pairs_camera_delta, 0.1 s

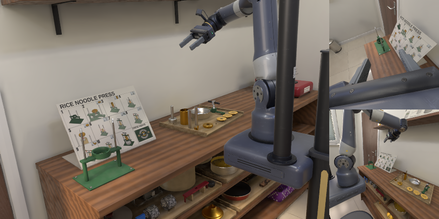R 100 -283 1352, -73 64 -23, -51 -30 81, 70. Base. Camera 597, -7 -95 -29

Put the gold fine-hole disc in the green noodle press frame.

position x=+15 y=+27 z=+61 rotation rx=+7.1 ry=+1.1 rz=-4.7 | base forward=+0 left=+0 turn_left=+0.0
